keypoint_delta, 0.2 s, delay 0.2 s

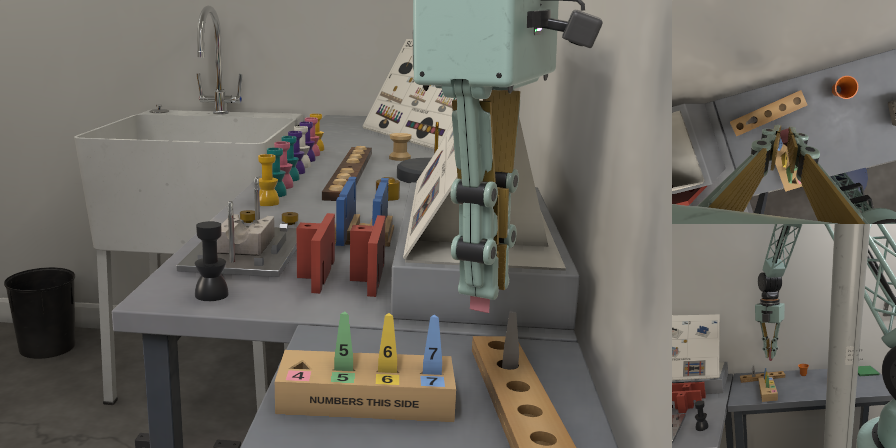R 132 223 635, 4 100 0, -52 2 -85, 14. Camera 375, 0 28 96, 100 -1 0

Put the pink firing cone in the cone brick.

R399499527484502491508500510
